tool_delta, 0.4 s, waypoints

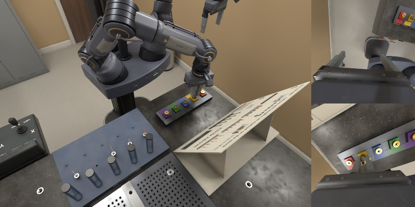R 177 601 564, 0 100 0, -96 0 -28, 15. L 264 425 848, 0 100 0, -74 0 -67, 110. Base. Camera 664, 0 77 64, 100 0 0

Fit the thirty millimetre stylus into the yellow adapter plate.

R500500500499500600485 L500501500500500500500 B500500501
